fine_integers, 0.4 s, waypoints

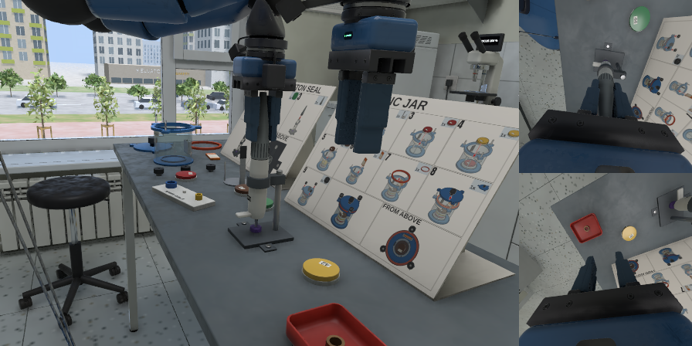R 613 -322 232, 0 0 -100, 0 100 0, 36. L 562 -86 194, 0 0 -100, 98 17 0, 25. Base. Camera 403 -701 304, 24 93 -27, 97 -24 5
61321,-32180,23205,17,-31398,-19,3634,56173,-8613,19432,20179,24065,-39,2499,0,0,0

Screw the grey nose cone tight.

61310,-32117,23234,17,-31400,-12,3634,56148,-8496,19493,28115,14012,-59,16,-6,0,3
